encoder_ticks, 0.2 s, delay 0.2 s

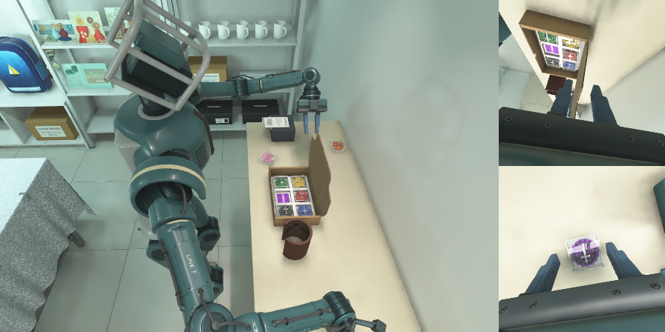R joints 53 76 -71 86 72 -54 -154, 487 -514 51, 35 -9 -93, -20 -98 2, 74. L joints 62 34 -42 70 96 -94 -68, 553 167 207, -7 -66 -75, 99 -12 1, 30. Torso joints 474. Base. Camera 183 -682 960, 10 67 -73, 99 -14 0
2656,2910,1236,3025,2867,1438,299,74,2756,2432,1565,2841,3143,974,1274,30,474,0,0,2048

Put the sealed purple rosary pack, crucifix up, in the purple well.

2667,2883,1191,2981,2868,1475,298,74,2757,2432,1565,2841,3143,974,1274,30,474,0,0,2048
